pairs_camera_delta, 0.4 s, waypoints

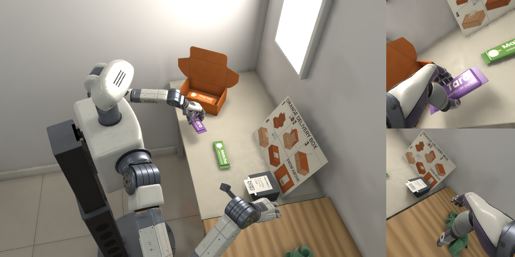R 225 308 1106, 4 62 78, 85 -44 30, 96, tips 15 -12 123, 21 106 124, 4 106 125, -13 107 122, -28 104 102. L 16 -44 1736, 5 69 72, -92 32 -24, 49, tips 16 -11 125, 21 -75 125, 4 -75 126, -13 -75 121, -28 -72 109. Base. Camera 2113, 0 -67 -74

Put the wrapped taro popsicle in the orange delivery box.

R: position x=+0 y=+0 z=+0 | L: position x=+23 y=-151 z=+54 rotation rx=+0.4 ry=-18.1 rz=-20.0 grip=-15 thumb thumb_x=+1 thumb_y=-23 thumb_z=-3 index index_x=+0 index_y=+12 index_z=-2 middle middle_x=+0 middle_y=+7 middle_z=-2 ring ring_x=+0 ring_y=+2 ring_z=+0 little little_x=+0 little_y=+1 little_z=+0 | base forward=+0 left=+0 turn_left=+0.0
